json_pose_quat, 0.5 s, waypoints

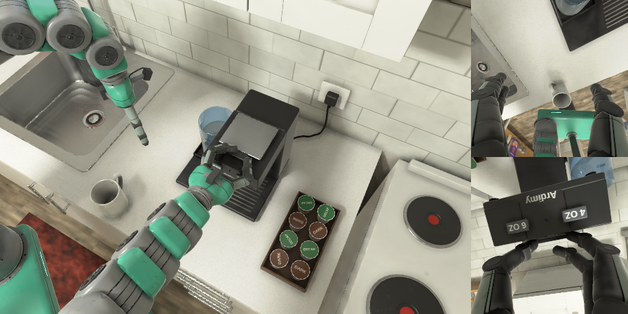R 719 -31 277, 83 47 -31, -44 88 16, 32, tips 0 -27 144, 12 33 147, -12 12 142. L 559 214 251, 0 0 -100, 0 -100 0, 126, tips 0 75 145, 12 -74 147, -12 -74 147. Camera 514 -392 943, 26 46 -85, 86 -51 -2
{"right": {"position": [0.719, -0.031, 0.277], "rotation": [0.555, -0.141, 0.796, 0.197], "gripper": 0.032, "thumb": [0.000, -0.027, 0.144], "index": [0.012, 0.033, 0.147], "middle": [-0.012, 0.012, 0.142]}, "left": {"position": [0.559, 0.214, 0.251], "rotation": [0.000, 1.000, 0.000, 0.000], "gripper": 0.126, "thumb": [0.000, 0.075, 0.145], "index": [0.012, -0.074, 0.147], "middle": [-0.012, -0.074, 0.147]}}

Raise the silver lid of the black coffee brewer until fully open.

{"right": {"position": [0.729, -0.023, 0.320], "rotation": [0.562, -0.143, 0.790, 0.201], "gripper": 0.023, "thumb": [0.000, -0.020, 0.144], "index": [0.012, 0.021, 0.145], "middle": [-0.012, 0.021, 0.145]}}
